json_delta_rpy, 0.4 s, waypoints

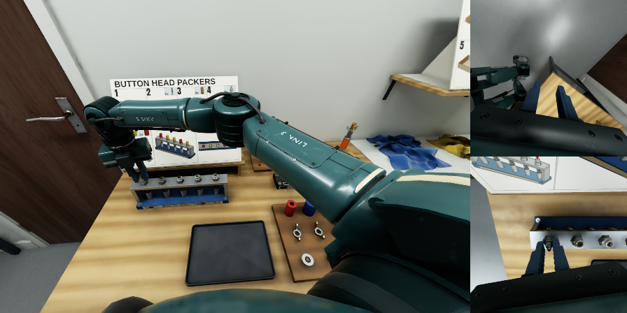R 564 20 115, 1 -2 -100, -21 -98 2, 16. L 329 330 238, 1 1 -100, 100 0 1, 29. Base. Head -30 39. Camera 103 -43 490, 67 -39 -63, -51 -86 0

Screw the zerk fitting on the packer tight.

{"right": {"position": {"x": 0.0, "y": -0.1, "z": 0.4}, "rotation": {"roll": -0.3, "pitch": 0.3, "yaw": 16.8}, "grip": 0.06}, "left": {"position": {"x": 0.0, "y": -0.1, "z": 0.0}}, "base": {"forward": 0.1, "left": 0.0, "turn_left": 0.0}}
